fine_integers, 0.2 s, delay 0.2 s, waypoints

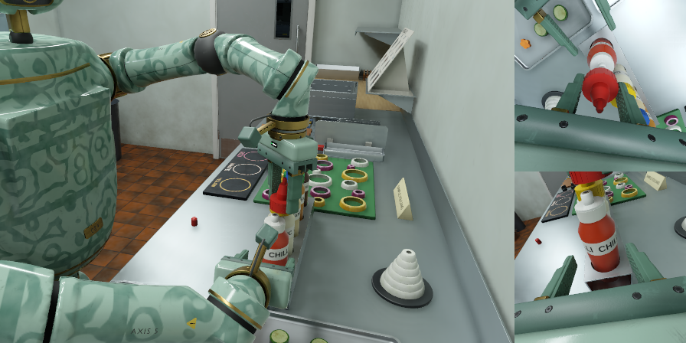R 551 -64 985, -1 95 -30, 100 1 -1, 72. L 564 -7 1078, 0 -1 -100, -70 71 -1, 46. Base. Camera 666 -598 1387, -23 89 -39, 97 26 2
55100,-6372,98458,-14304,-14325,-10388,7203,56374,-703,107819,11967,-29015,122,4622,0,0,0

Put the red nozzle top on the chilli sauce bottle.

55350,-4383,97581,-14418,-14313,-10363,7203,55694,-1456,106983,11935,-29019,116,3704,5,-33,2
